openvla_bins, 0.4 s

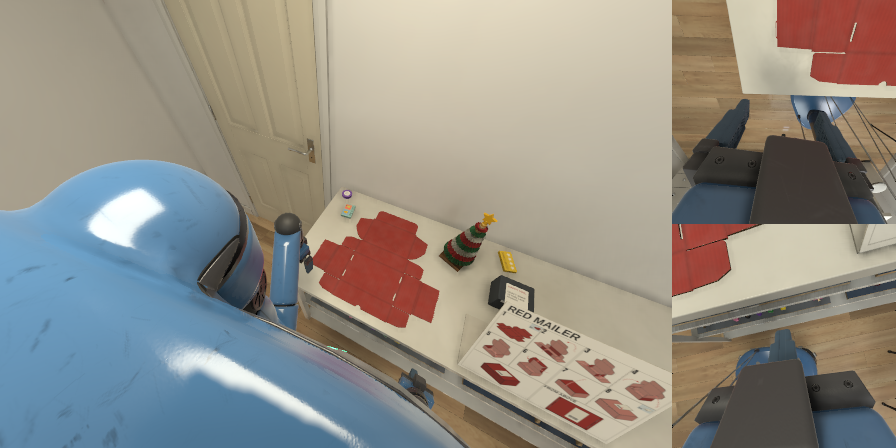R 254 498 739, 30 9 95, 86 41 -31, 0. L -138 137 827, 0 60 80, 80 48 -36, 94. Base. Camera 912, 0 -60 -80

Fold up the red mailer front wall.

128 128 128 128 128 128 0 128 128 128 128 128 128 255 123 201 132
